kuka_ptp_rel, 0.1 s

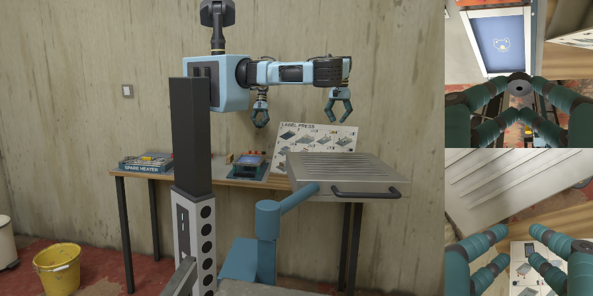R joints 88 89 -83 118 -87 94 99, 387 -386 1215, 0 1 -100, -35 94 1, 21, tips 19 -18 131, 19 18 131, -19 18 131, -19 -18 131. L joints 87 41 -100 94 -72 80 -9, 431 130 1118, -30 -19 -93, 53 -85 0, 20, tips 19 19 131, 19 -18 130, -19 -7 126, -19 8 126. Torso joints 921. Base. Camera -789 -1119 1426, 59 77 -25, 79 -61 -2

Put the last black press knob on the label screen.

R: GRIP(20.1)
L: PTP_REL {A1 -1.58, A2 3.18, A3 -0.67, A4 0.65, A5 -0.95, A6 -2.77, A7 1.83}
L: GRIP(4.9)
